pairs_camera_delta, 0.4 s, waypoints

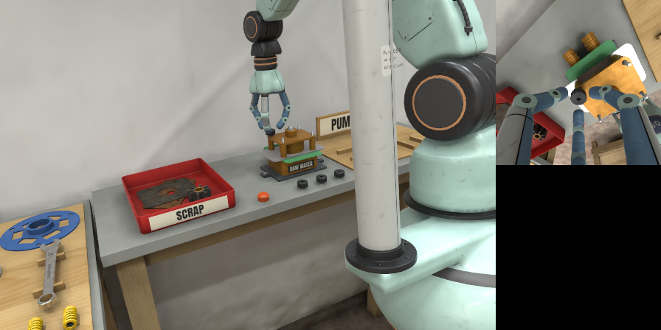R 59 -107 1000, 9 92 37, 73 20 -66, 36, tips 0 -26 147, 23 13 147, -23 13 147. Base. Camera 408, -9 -92 -38

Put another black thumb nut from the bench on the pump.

position x=+8 y=-16 z=-28 rotation rx=-2.1 ry=-21.9 rz=-9.0 grip=+1 thumb thumb_x=+0 thumb_y=+0 thumb_z=+0 index index_x=+0 index_y=+0 index_z=+0 middle middle_x=+0 middle_y=+0 middle_z=+0 | base forward=+0 left=+0 turn_left=+0.0
